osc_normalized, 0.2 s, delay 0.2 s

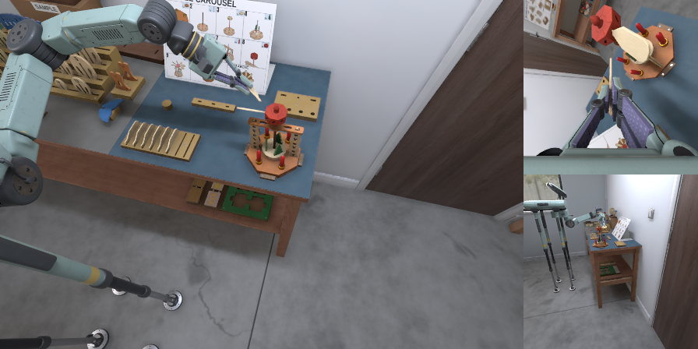R 632 -450 1052, 11 -75 -65, -47 53 -70, 2. Base. Camera 89 -627 1541, 50 12 -86, 24 -97 0

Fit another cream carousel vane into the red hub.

[-0.023, -0.027, 0.000, -0.002, 0.000, 0.006, 1.00, 0.000, 0.000, 0.000]
